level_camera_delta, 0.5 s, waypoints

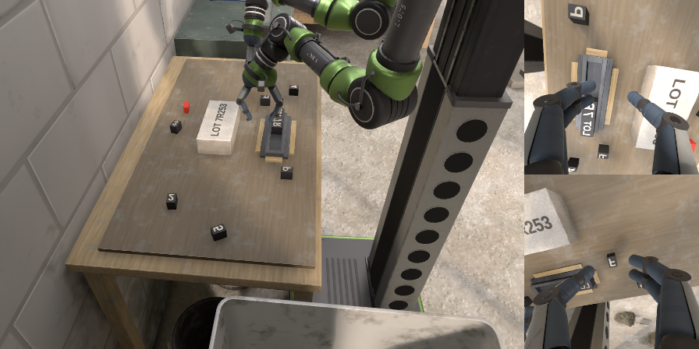R -26 659 1184, 0 100 0, 24 0 97, 48, tips 0 -33 145, 12 32 147, -12 32 147. L -6 683 959, 1 99 -17, -100 2 4, 46, tips 0 32 145, 12 -30 146, -12 -33 146. Base. Camera 804, 0 69 73, 100 0 0

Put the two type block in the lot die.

R500500500500500500501t500500500i500500500m500500500 L402482391508419511502t500501500i500499500m500500500 B500500500
